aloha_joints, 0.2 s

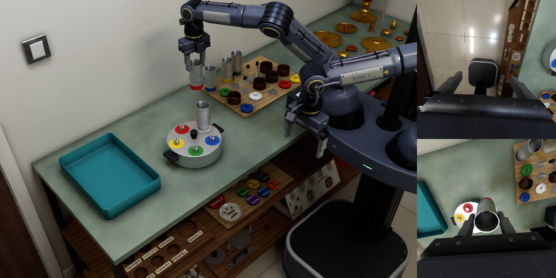R joints 6 41 -79 65 34 83 25, 373 -611 1097, 0 0 -100, -99 13 0, 52. L joints -41 37 -4 79 -14 77 41, 445 -33 1129, 0 0 -100, 0 -100 0, 110. Torso joints 575. Base. Camera 1290 533 2011, -49 -57 -66, -75 66 -2
[-0.709, 0.647, -0.078, 1.379, -0.239, 1.338, 0.722, 1.00, 0.113, 0.707, -1.385, 1.134, 0.602, 1.447, 0.432, 0.47, 0.575, 0.000, 0.000, 0.000]

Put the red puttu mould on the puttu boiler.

[-0.709, 0.647, -0.078, 1.379, -0.238, 1.338, 0.722, 1.00, 0.098, 0.763, -1.350, 1.033, 0.624, 1.491, 0.512, 0.38, 0.575, 0.000, 0.000, 0.000]
